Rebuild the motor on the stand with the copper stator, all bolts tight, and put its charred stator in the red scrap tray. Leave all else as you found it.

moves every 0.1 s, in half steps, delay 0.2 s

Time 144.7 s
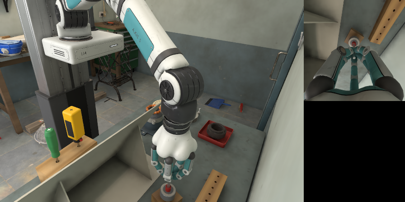C530 R518603337501600500530500405006t500490648i511497648m506509648r493509648l489496647e464493410

Rt500513491i483505486m490485485r509486489l515505489
Rt500517489i479506480m486481479r513481484l521508483
Rt500513492i483505486m489484485r511485489l517506488
Rt500512493i484505489m489485487
Rr510485489
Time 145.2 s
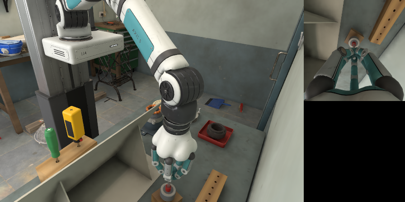C530 R518603337501600500530500405002t500492646i508498647m505508648r494508646l491497646e464493410

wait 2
Ri485505490r510484488l516506489
hold
R499494502
hold
R497494501
hold
Ri486505491m487486488r510483488l516507489
R499494502
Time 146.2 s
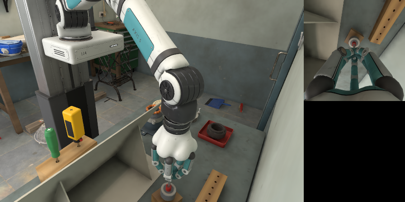C530 R518603337501600500530500405002t500492646i508498647m506508647r494508646l491497646e464493410

R499488502
R499476502
R497458503
R499438504t500513492m487485487r511482486l518508487
R499422508t500515491i484506489m486483485r512480484l520508485
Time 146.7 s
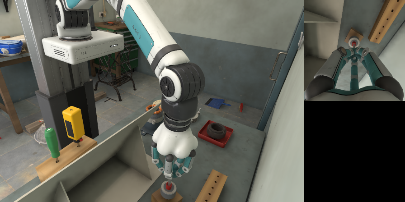C530 R518598337501600500530500405002t500492646i509498647m505508648r494508646l491497646e464490411

R503414516t500516490i482506487m484481483r514479482l522509483
R507418537t500517489i481507486m484480482r514478481l523509482
R513426556
R516438572i481506487
R515448580
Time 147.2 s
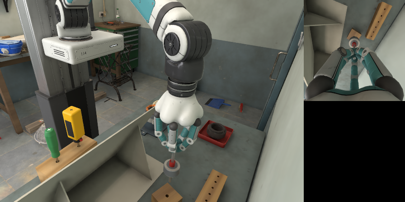C530 R520578344501600499530499405002t500492646i508499647m505508647r495508646l491497646e461476419

R512458588
R508466591
R506474592i482507488l523510482
R503478593502500501500
R499482594
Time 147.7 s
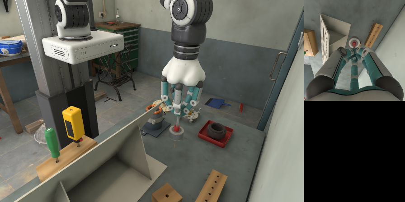C530 R523569367501600499530499405002t500492646i508498647m505508647r495508646l491497646e459460433

R494486594
R488488594i482506488m483481482r514477480l523509481
R484492594
R482496594
R478500592
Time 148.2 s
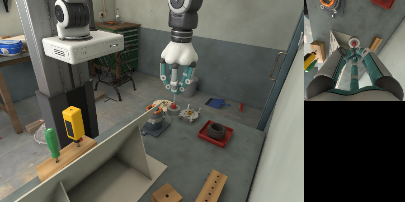C530 R522566392501600499530499405002t500492646i509499647m505508647r495508646l492497645e454450447

R474502591i483506488l523510481
R471506589
R467510588
R464516585
R462522578
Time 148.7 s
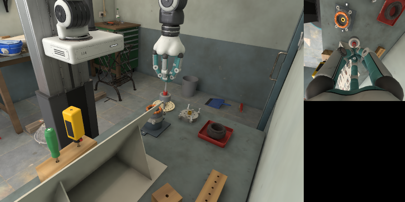C530 R516568417501600499530499405002t500492646i509499647m505508647r495508646l492497645e447443459

R465526566
R473530548
R483530528
R489526513i483506489r515476479l524510481
R492518503
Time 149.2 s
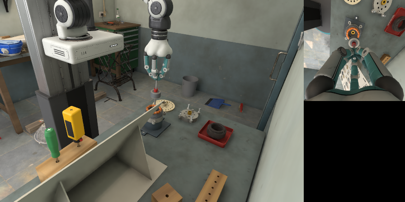C530 R509576433500600500530500405002t500492646i509499647m505508647r495508646l492497645e444441464

R496512499
R496510499
R498510499500500500500
R498510499
R498510499
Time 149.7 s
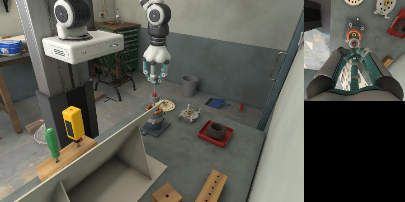C530 R508581433500600500530500405002t500492646i509498647m505508647r495508646l492497645e447442463

R496510499
R496510499
R496508499
hold
hold
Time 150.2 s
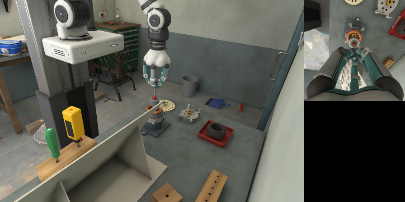C530 R508584433500600500530500405002t500492646i509498647m505508647r495508646l492497645e450443461

hold
Rm484481483r515475478l524510480
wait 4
R496498499
R496500499
hold
hold
hold
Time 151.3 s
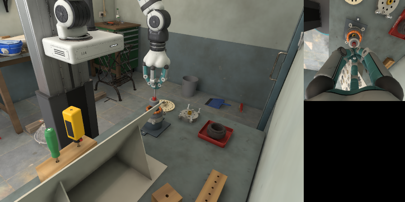C530 R508585433500600500530500405002t500492646i509498647m505508647r495508646l492497645e450444461

R496500499
R498506499r515475477
R497508501
R499508502
R499508502l525511479
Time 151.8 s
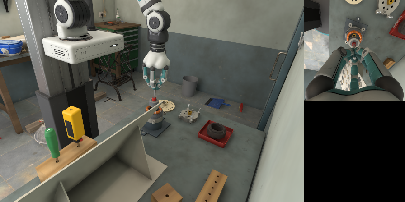C530 R508586433500600500530500405002t500492646i509498647m505508647r495508646l492497645e451444461

R500506500
R498504499
R497504501
R497508501
R498510499
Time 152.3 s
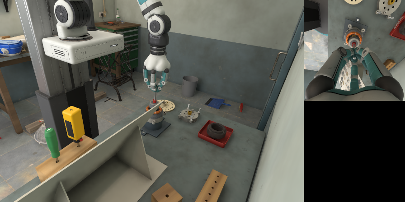C530 R509589433500600500530500405002t500492646i509498647m505508647r495508646l492498645e453445460

R496506499
Rt501518488m484482483r515474476
hold
hold
R494502498
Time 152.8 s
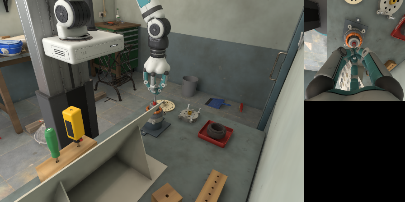C530 R509591433500600500530500405002t500492646i509499647m505508647r495508646l492498645e454446459

R493508497
R493516497
R496520499
R498520499
R498516499
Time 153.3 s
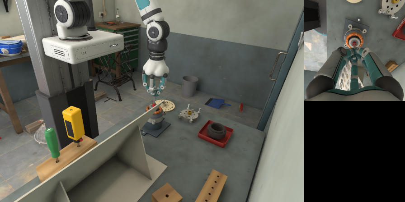C530 R508595433500600500530500405002t500492646i509498647m505508647r495508646l492498645e457448458

R496512499
R496510500
hold
Rt501518488l526510478
hold
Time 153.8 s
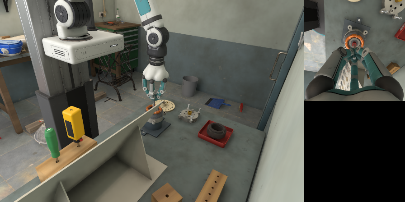C530 R508599433500600500530500405002t500492646i509498647m505508647r495508646l492498645e459449457

hold
Rt501509495i491503495m491490493r508486490l514506491
Rt500501500i499500500m500499500r500499500l500501500
Rt500499500i501500500m500501500r500501500l499500500
Rm500500499r500500499
Rt500499499i501500499m500500499r500500499l500500499
Rm500501499l500500499
Rt500495499i505498499m503504499r497503499l496499499
Rt500490500i510496499m506508499r494507500l491497500
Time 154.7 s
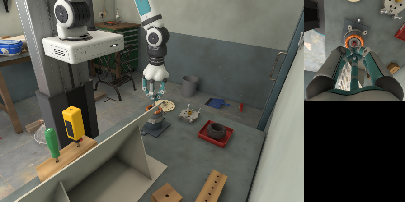C530 R508599433500600500530500405007t500489647i511498648m507510648r494510646l489497646e459449457

Ri508496499m505506499r494507500
Rt500496500i504498500m503503500r497504501l495498501
Rr500500501l499500501
Rt500501500
hold
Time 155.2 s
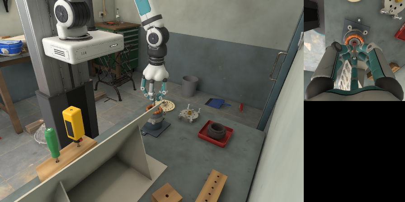C530 R508599433500600500530500405022t500481646i519494647m512516647r489515647l482494646e459449457

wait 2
R496486499
R496470499t500498500i501499500m501501500r498502500l498499500
R498452499t500495500i504498500m503503500r497504500l495498500
R502444501r497504500
R512452507
R529470515
